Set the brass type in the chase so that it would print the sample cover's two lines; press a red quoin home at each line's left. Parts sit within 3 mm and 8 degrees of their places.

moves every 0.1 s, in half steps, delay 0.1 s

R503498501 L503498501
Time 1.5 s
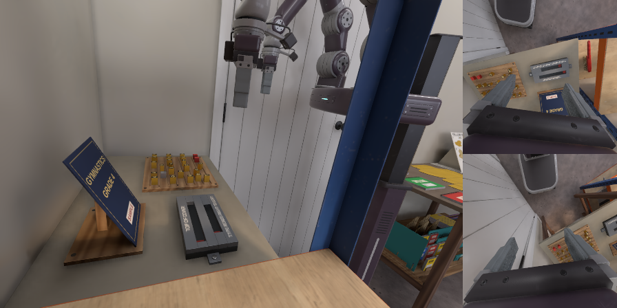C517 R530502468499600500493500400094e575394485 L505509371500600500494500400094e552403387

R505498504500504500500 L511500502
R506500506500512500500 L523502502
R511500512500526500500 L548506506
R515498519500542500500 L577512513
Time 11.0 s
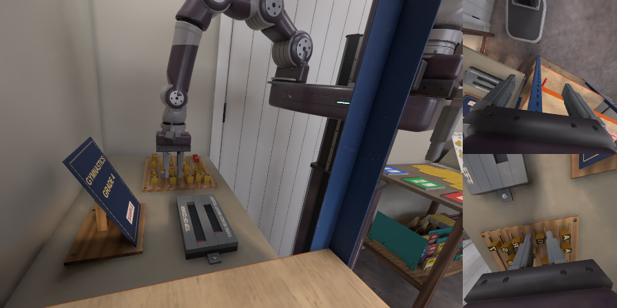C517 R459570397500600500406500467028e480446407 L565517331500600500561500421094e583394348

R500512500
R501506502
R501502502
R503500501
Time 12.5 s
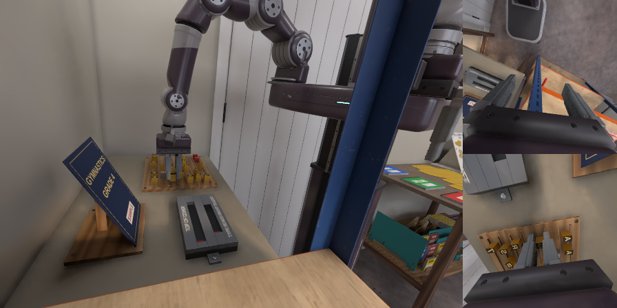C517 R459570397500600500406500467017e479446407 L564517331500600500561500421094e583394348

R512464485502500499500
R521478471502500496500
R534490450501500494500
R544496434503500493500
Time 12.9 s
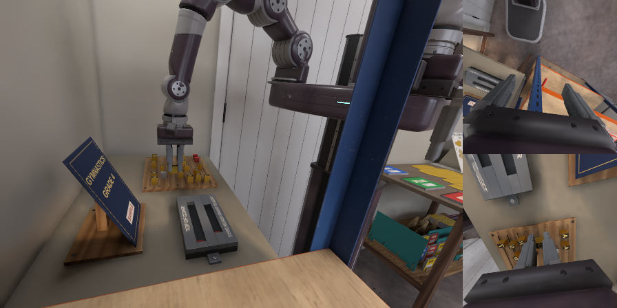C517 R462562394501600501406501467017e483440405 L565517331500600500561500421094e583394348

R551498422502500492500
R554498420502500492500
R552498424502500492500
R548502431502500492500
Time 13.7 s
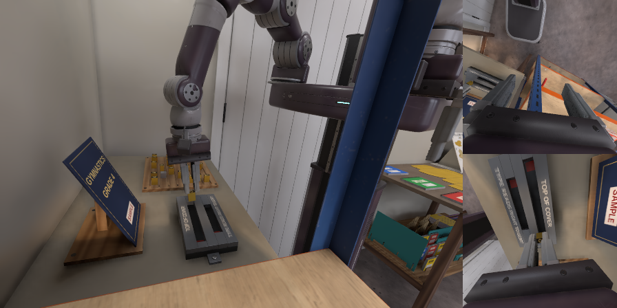C517 R480563365511599504406512467010e495445386 L565517331500600500561500421094e583394348

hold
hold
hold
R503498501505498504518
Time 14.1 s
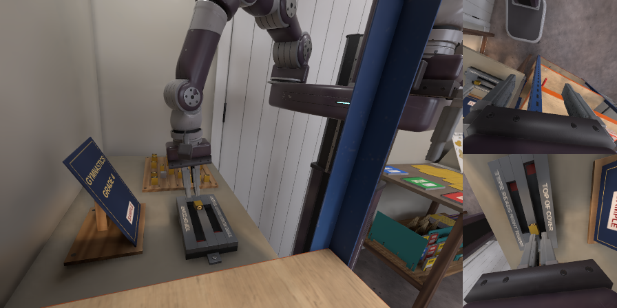C517 R480565364511599504406512467010e495446385 L565517331500600500561500421094e583394348

R506498498510496508500
R509498496519494514500
R513496494528492520500
R513496491532492522500
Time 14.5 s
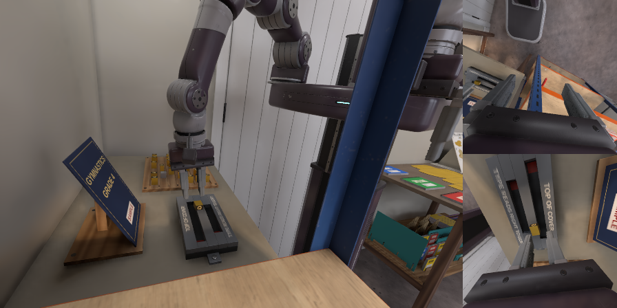C517 R481565364506599512407510465028e499447382 L565517331500600500561500421094e583394348

R512496492531490525500
R512496492531490525500
R512496492530492523500
R509496496522494519500
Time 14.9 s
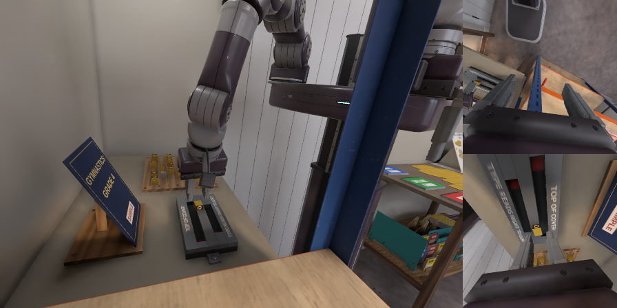C517 R484564361486591538408502460028e512455372 L565517331500600500561500421094e583394348

R506498498514496510500
R503498501506498506500
hold
hold
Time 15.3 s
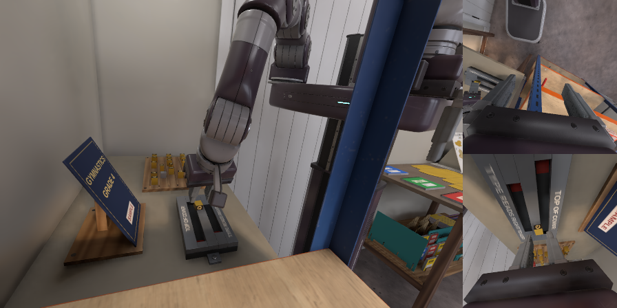C517 R485564360478586546409500458028e514458370 L565517331500600500561500421094e583394348

hold
hold
R499500503
R499500506
hold
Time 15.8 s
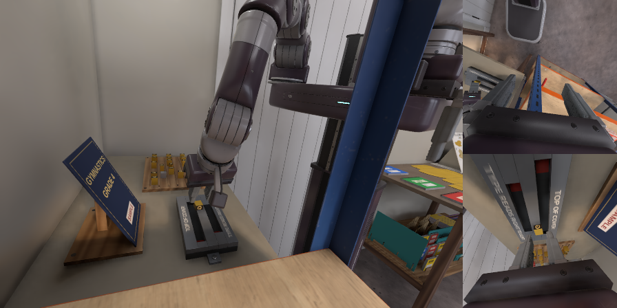C517 R485564360478586546409499458028e514458370 L565517331500600500561500421094e583394348

hold
hold
R501508502502500499500
R502516503
R501520504
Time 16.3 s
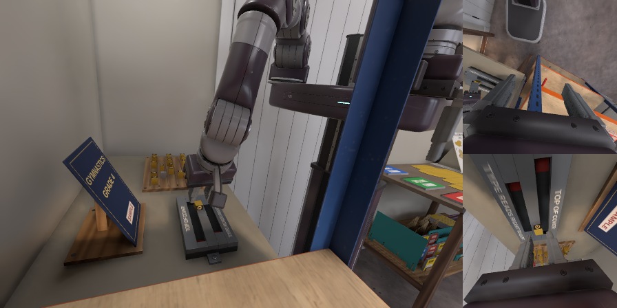C517 R485565361478586546409500458028e514459370 L565517331500600500561500421094e583394348

R499518506
R499516506
R499512506
R501508504
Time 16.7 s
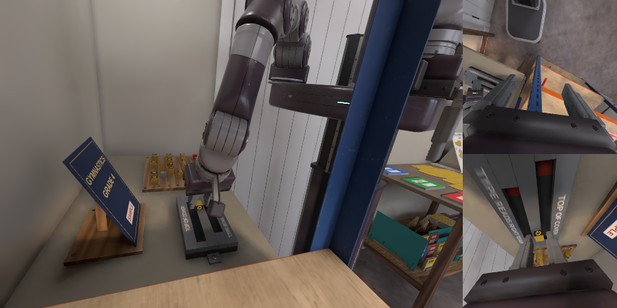C517 R485569361479586547409500458028e514463370 L565517331500600500561500421094e583394348

R501504504
hold
hold
R501498502499500498481
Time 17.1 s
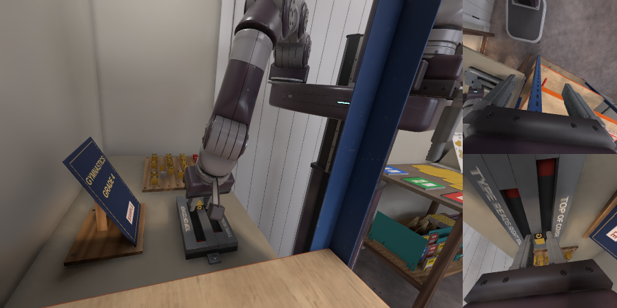C517 R485571362479586547409500458028e514464370 L565517331500600500561500421094e583394348

hold
hold
hold
hold
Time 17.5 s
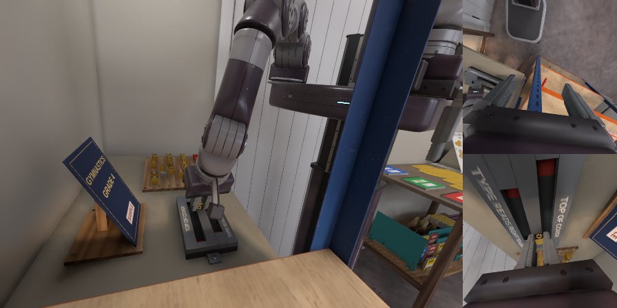C517 R485571362479586546409501458017e513464370 L565517331500600500561500421094e583394348

hold
R499490503
R499480503498500501500
R498476504494502499500
R496476505487504495500
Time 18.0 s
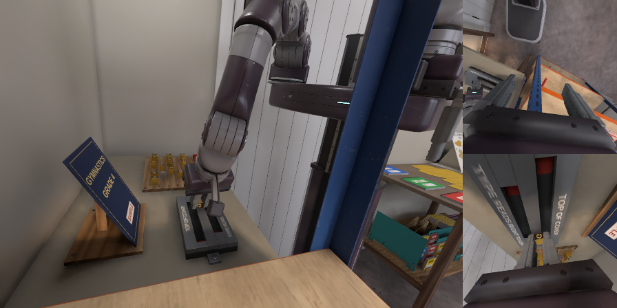C517 R485569362479586546409500458017e513461370 L565517331500600500561500421094e583394348

R494482509476508490500
R492488513467512486500
R491490511462514483500
R491490511459516479500
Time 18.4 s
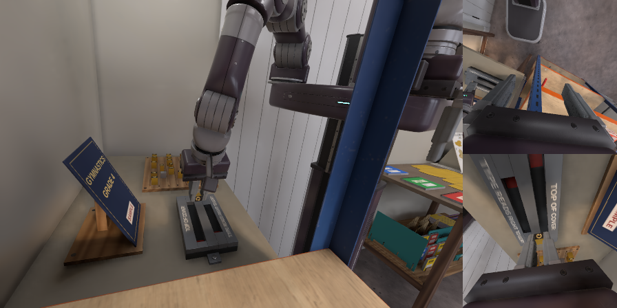C517 R483565363487594531407499463017e508451375 L565517331500600500561500421094e583394348

R489490512458518478500
R489492512459520479500
R488494511459520482500
R488494511458520485500
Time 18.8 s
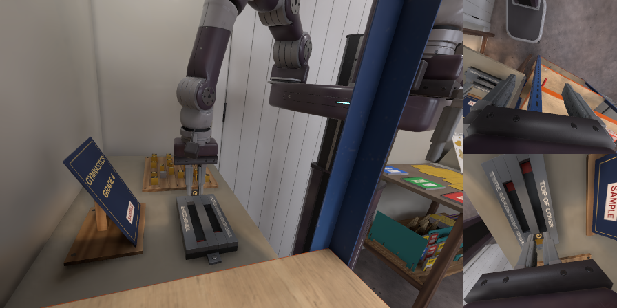C517 R481564365504600501403504475017e498443385 L565517331500600500561500421094e583394348

R486494512458520488500
R488496511457520490500
R490498510455520494500
R490498507452520496500
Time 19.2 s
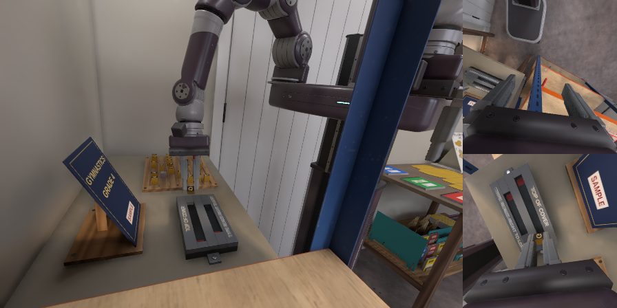C517 R478563368510595470401507489017e493444401 L565517331500600500561500421094e583394348

R488500508450520500500
R488500508448520506500
R488500508448518509500
R488500508452516511500
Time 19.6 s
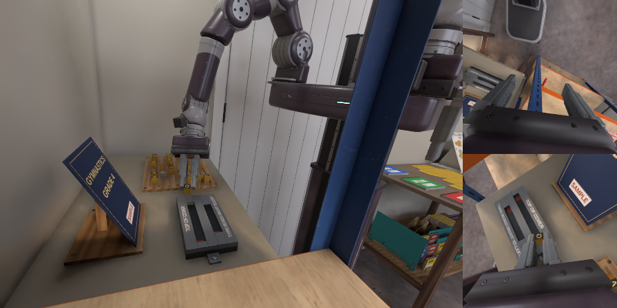C517 R475563370502575434400505502017e495457420 L565517331500600500561500421094e583395348

R492500506462512509500
R495500503476506507500
R498508501486502505500
R500516500
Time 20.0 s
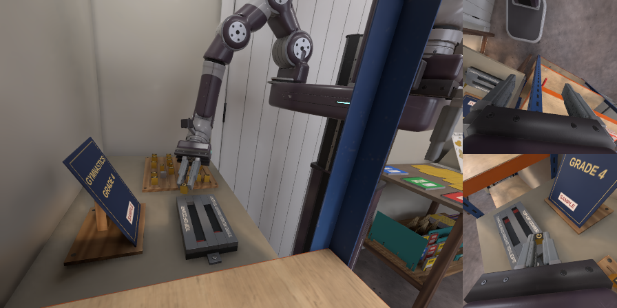C517 R473564372493559419400501509017e495464425 L564517331500600500561500421094e583395348

R503516501
R503514501
R503510501
R501508502
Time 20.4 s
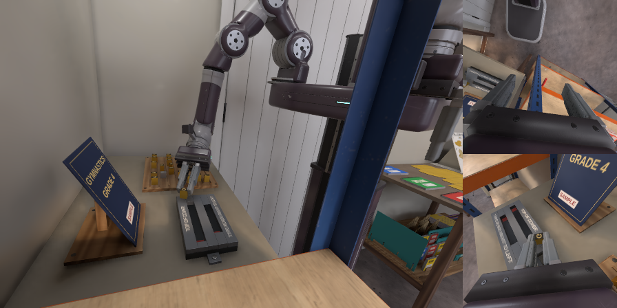C517 R473568371493556418400500509017e495469425 L564517331500600500561500421094e583395348

R501504502
hold
hold
R503502501502502499511
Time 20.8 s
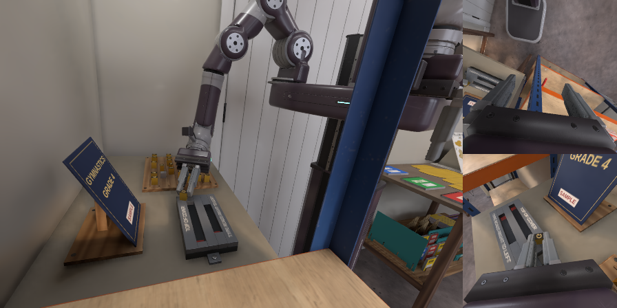C517 R473569371493556418400500509017e494470425 L565517331500600500561500421094e582395348

hold
R501498502
R501488504
R503480508
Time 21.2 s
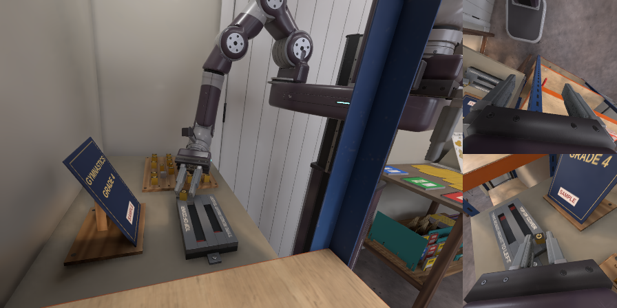C517 R473569371492557418400500509028e495470425 L564517331500600500561500421094e583395348

R503472508506498498500
R503470505517498496500
R502476499529498490500
R501484494542498486500
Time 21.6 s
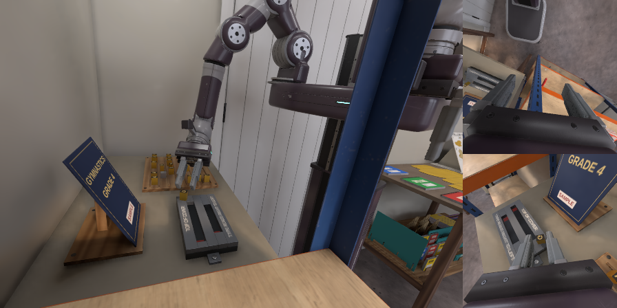C517 R473564373494562421400501509028e495462425 L564517331500600500561500421094e583395348

R503488493548496485500
R500488493551496482500
R498490494550496485500
R499494496549494491500
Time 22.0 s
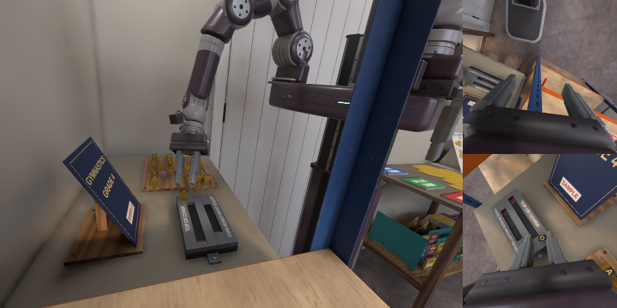C517 R474561371504584446401510509028e494449414 L565517331500600500561500421094e582395348

R499496496548494496500
R500498493546494503500
R501502494543494510500
R501504494538496513500
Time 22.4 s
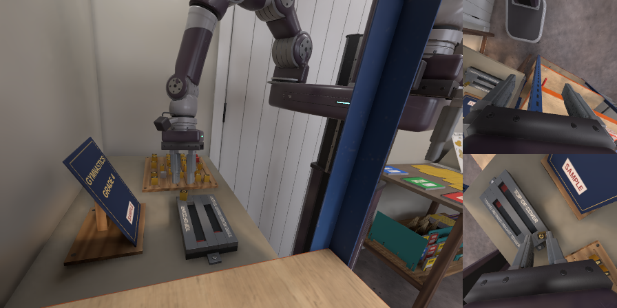C517 R473561370509597478401511509028e489441398 L564517331500600500561500421094e583394348

R501504494525498512500
R501502497517500510500
hold
hold
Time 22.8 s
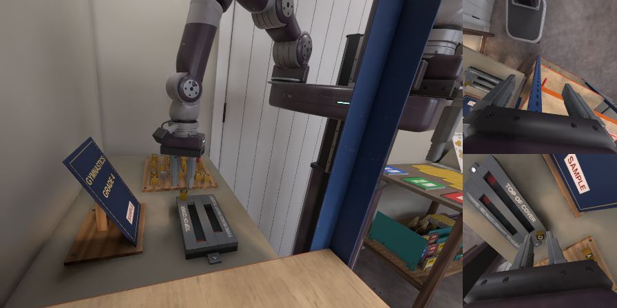C517 R473562369501600499400501509028e492440389 L565517331500600500561500421094e583394348

hold
R500510500501496502500
R502522499499492503500
R503526501
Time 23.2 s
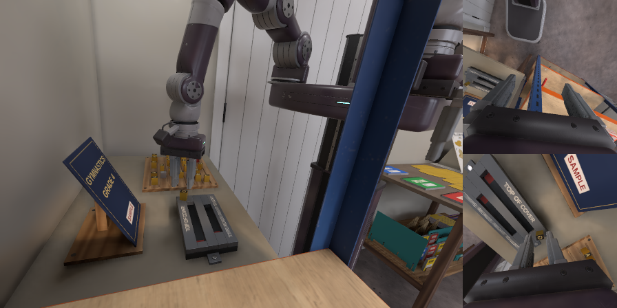C517 R473563369500600500400500508028e493441388 L565517331500600500561500421094e583394348

R502524503
R502520503
R501512502
R501506502
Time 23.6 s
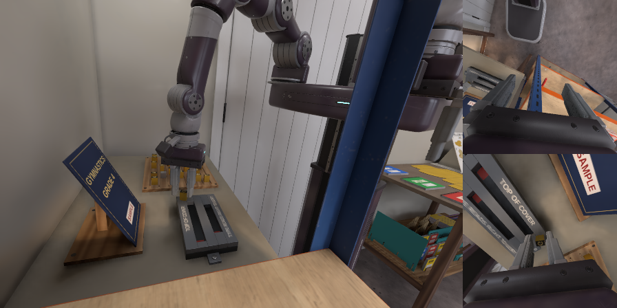C517 R473568368499600500400499506028e492446387 L565517331500600500561500421094e583394348

R501502502
hold
R501498502500500500482
hold
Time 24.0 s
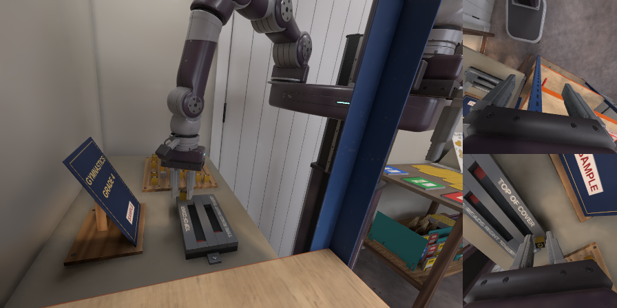C517 R473569368499600500400499506028e492447387 L565517331500600500561500421094e583394348

hold
hold
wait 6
R503490501
R503480501
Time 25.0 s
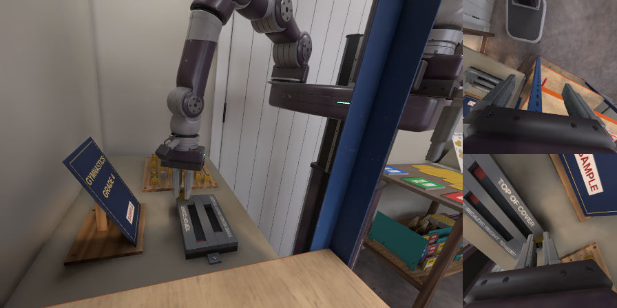C517 R473569368499600500400499506017e492447387 L565517331500600500561500421094e583394348

R501474502
R502470499502498499500
R509476496502488496500
R517484493502474492500
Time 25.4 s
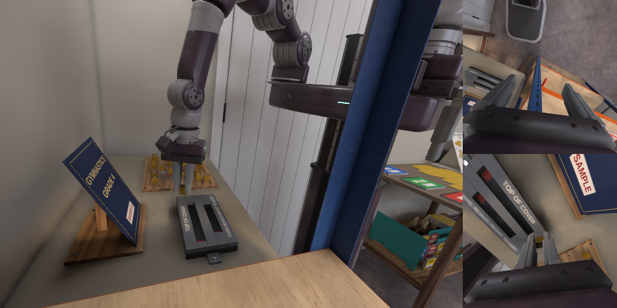C517 R473564368500600500400500505017e493443387 L565517331500600500561500421094e583394348

R523494487501462487500
R526500485502456484500
R523504487501462487500
R519508492499472491500
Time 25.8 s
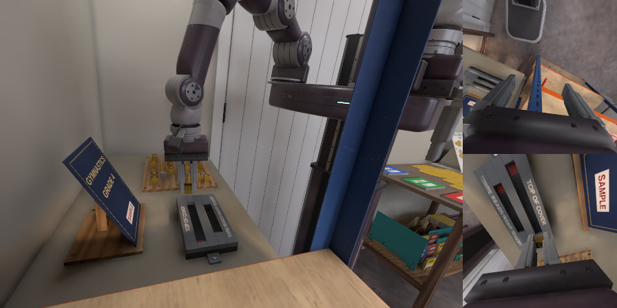C517 R478563365509600503403509476017e494444385 L565517331500600500561500421094e583394348

R511510498499486496500
R503508501
R501504502
R501500502500500500500
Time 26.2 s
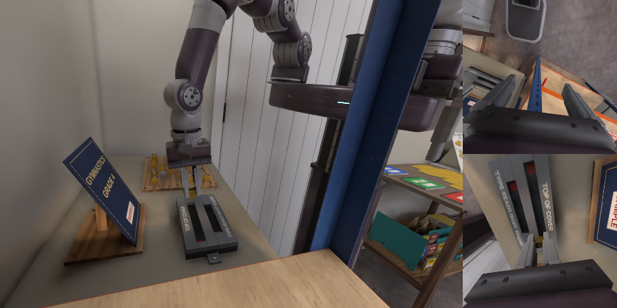C517 R480565364511599504406512467017e494446384 L565517331500600500561500421094e583394348

hold
hold
hold
R501502502
R501508502
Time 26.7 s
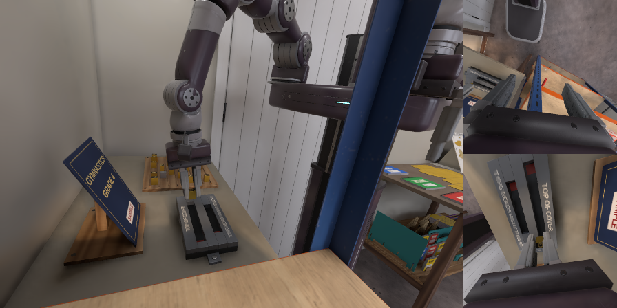C517 R480565364511599504407512467017e494446384 L565517331500600500561500421094e583394348

R502510503
R502510503
R501508502
R501506502
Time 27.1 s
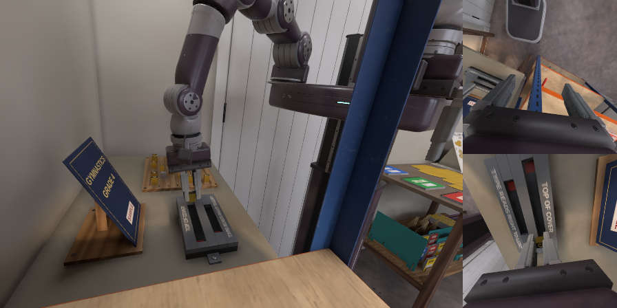C517 R480568364511599504406512467017e494448384 L565517331500600500561500421094e583394348

R499506503
R498506501
hold
R497500499
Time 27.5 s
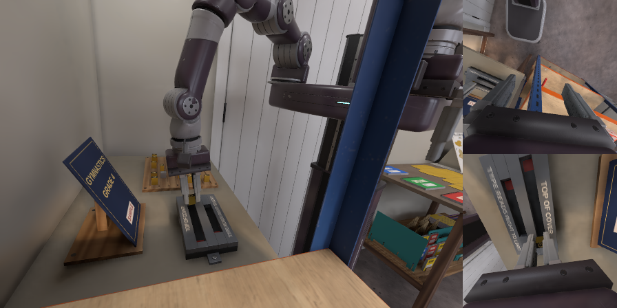C517 R480569364511599504406512467017e494450384 L565517331500600500561500421094e583394348

R496502501498498501500
R497502502498498504500
R498504501495500511500
R501504502496500515500
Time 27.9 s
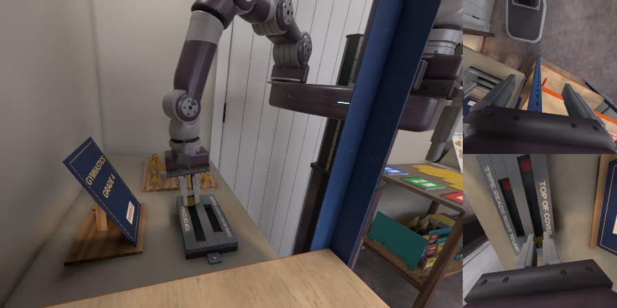C517 R479570364510599504407511466017e493450384 L565517331500600500561500421094e583394348

R501504502495500513500
R501504504495500511500
R501502504
R501500504
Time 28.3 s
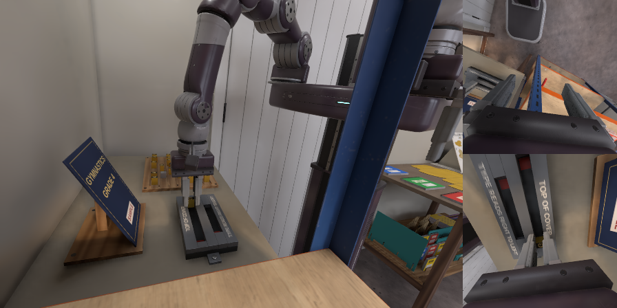C517 R479572365501600500406500466017e495449383 L565517331500600500561500421094e583395348

hold
hold
R501500502500500500510
R501500502500500500506
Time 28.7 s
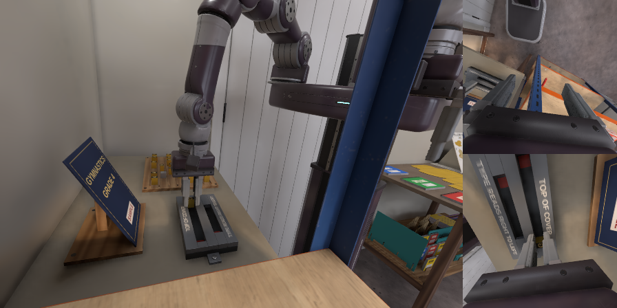C517 R479572365500600500406500466017e495449383 L565517331500600500561500421094e583394348

hold
hold
R501496502
R501482502
R502468503
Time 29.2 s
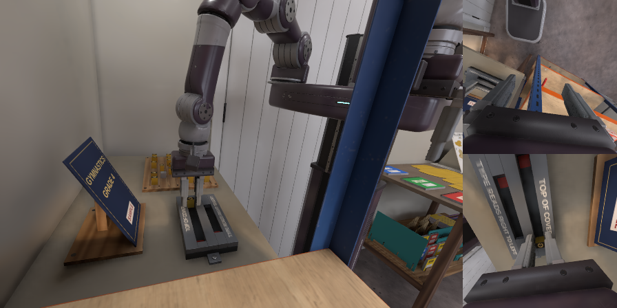C517 R479571365500600500406500466023e495449383 L565517331500600500561500421094e583394348

R501460509500496500500
R496460519500488500505
R489472541500474500500
R483488564500460500500
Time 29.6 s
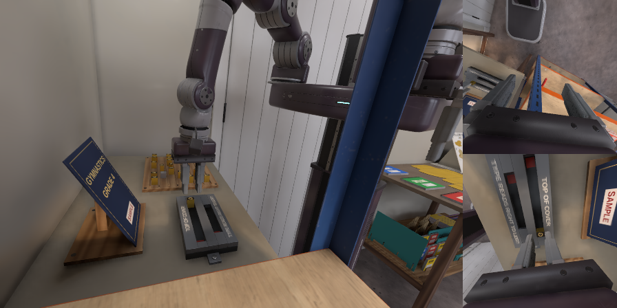C517 R479563368500600500409500459028e496442385 L565517331500600500561500421094e583394348

R477498588500446500500
R474500604500436500500
R472498608500432500500
R473498610502430499500
